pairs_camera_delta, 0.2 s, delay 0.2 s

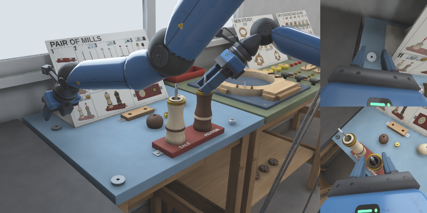R 131 -60 888, -71 66 24, -4 -37 93, 47. L -336 22 958, -47 46 75, 74 -25 62, 45. Base. Camera 422, 0 -93 -38

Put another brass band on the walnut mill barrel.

R: position x=+0 y=+1 z=+1 rotation rx=+0.0 ry=+0.0 rz=-0.1 grip=+23 | L: position x=+0 y=+0 z=+0 | base forward=+0 left=+0 turn_left=+0.0
